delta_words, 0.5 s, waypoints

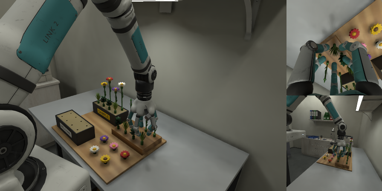R 15 464 674, 0 100 0, -71 0 71, 52, tips 0 -34 146, 32 -10 146, 20 27 146, -20 27 146, -32 -11 147. Camera 589, 2 41 91, 100 -4 0

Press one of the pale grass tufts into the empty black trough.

R down 35 close 10t500505500i496501500m497496500r503496500l505502500
